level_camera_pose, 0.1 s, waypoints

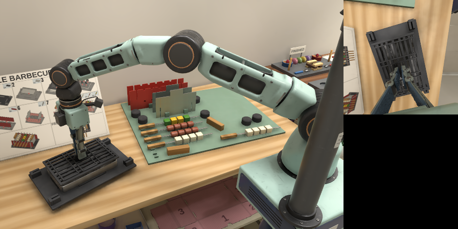R -293 636 788, 0 100 0, 66 0 -75, 7. Base. Camera 1575, 1 53 85, 100 -1 0
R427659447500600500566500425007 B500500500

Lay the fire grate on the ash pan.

R427659447500600500566500425000
